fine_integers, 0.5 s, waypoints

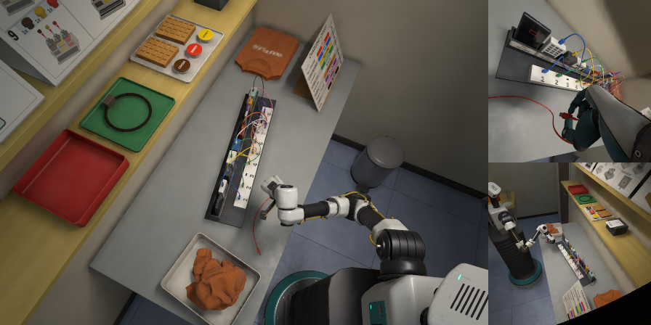R 335 -438 160, -29 -11 -95, 70 -70 -14, 2, tips 17 34 107, 19 57 108, 7 44 65, -10 42 58, -22 41 53. Base. Camera 437 31 1352, 2 -45 -89, -100 -9 2
33539,-43827,15967,-28351,-12182,4874,165,1731,3384,10653,1890,5699,10793,652,4399,6545,-1004,4217,5810,-2160,4109,5278,0,0,0

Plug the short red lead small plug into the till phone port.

36380,-39216,18842,-23307,-20006,5719,0,1830,3881,10454,1916,5249,10594,652,4399,6514,-1014,4218,5755,-2121,4111,5239,3,5,-1
